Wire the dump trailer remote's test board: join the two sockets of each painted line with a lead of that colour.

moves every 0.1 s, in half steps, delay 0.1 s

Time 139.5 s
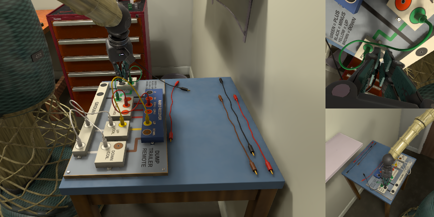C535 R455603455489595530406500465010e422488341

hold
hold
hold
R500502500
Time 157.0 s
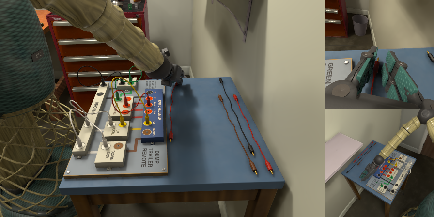C535 R508616468530558576593500463021e438502352

R500512500
R500512500
R500500500
hold
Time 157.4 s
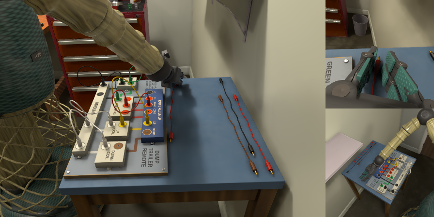C535 R507617468530558576593500463021e438503351

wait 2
R500500502
hold
R500500502500500500479
hold
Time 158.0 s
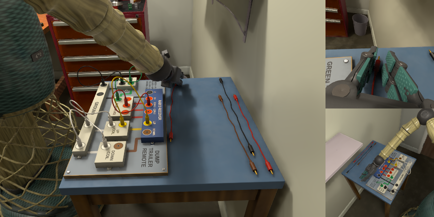C535 R507617468530558576593500463021e438503351

hold
hold
hold
hold
R495478495498506501500
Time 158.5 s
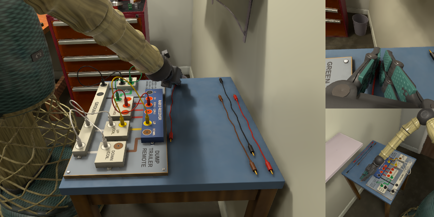C535 R507617468530558576593500463010e438503351

R493454486493516502500
R488426472491526504500
R485406459488530505500
R486398447488532507500
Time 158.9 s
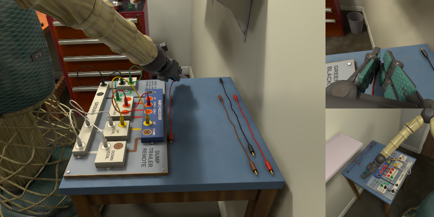C535 R506605464539563568587500450010e428498341

R487398443487532509500e421398493
R489406437489528510500e419404496
R490414432489524510500e419418492
R492418424489522510500e422448472
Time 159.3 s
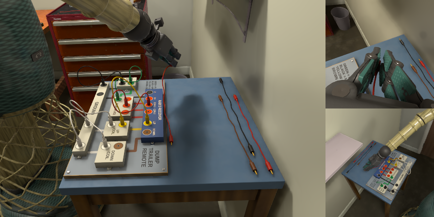C535 R503584451548570553574500433010e411479338

R493420420489518510500
R495420412491516512500
R499424405491512512500
R506428402489506512500
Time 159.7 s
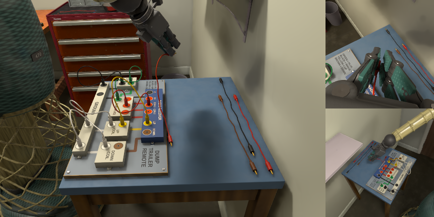C535 R501567433548578541564500423010e395478326

R514432401488502514500
R527436400488496514500
R541444403486488513500
R557454413486480513500
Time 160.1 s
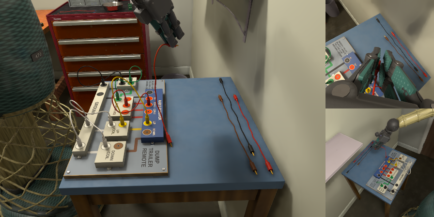C535 R504552411540585535565500424010e389484316

R569464429486474513500
R573476446487472511500
R572484460487472509500
R567490471488474505500
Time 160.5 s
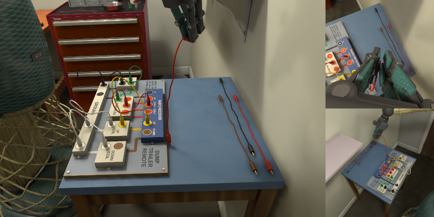C535 R517545396525591533579501438010e400490320

R560494482491476504500
R548498487493482502500
R539498493494486500500
R526498496496490501500
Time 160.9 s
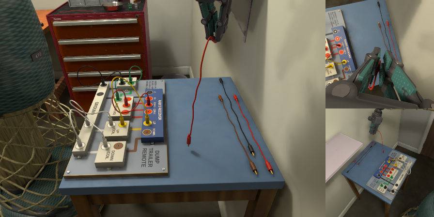C535 R529544392516594531588501452010e410492326

R517500498498492501500
R508500500498496500500
hold
hold
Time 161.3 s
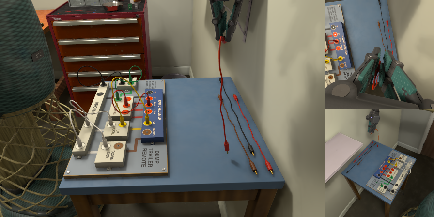C535 R532544392514594530590500456010e413493328

hold
R500500500
hold
hold
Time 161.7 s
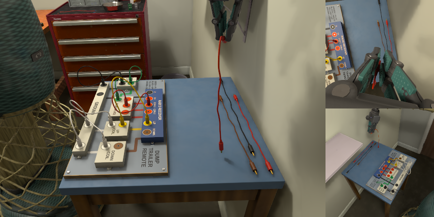C535 R532544392515594530590500456010e413493328

hold
hold
hold
hold
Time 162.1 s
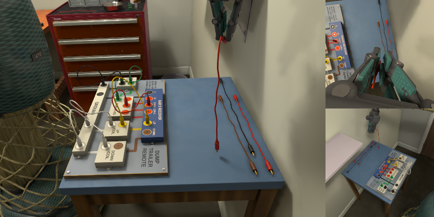C535 R532544392515594530590500456010e413493328

hold
hold
hold
hold
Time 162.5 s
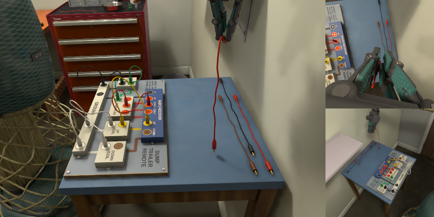C535 R532544392515594530590500456010e413493328

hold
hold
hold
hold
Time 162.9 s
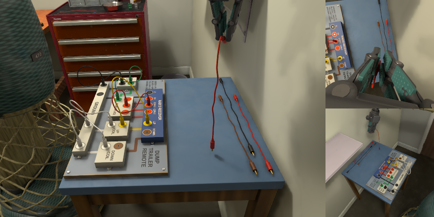C535 R532544392515594530590500456010e413493328

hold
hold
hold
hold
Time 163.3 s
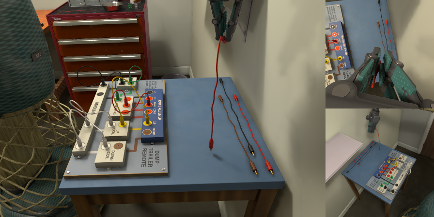C535 R532544392515594530590500456010e413493328

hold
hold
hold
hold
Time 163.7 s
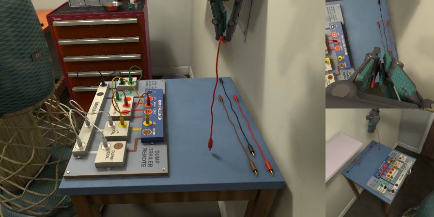C535 R532544392515594530590500456010e413493328

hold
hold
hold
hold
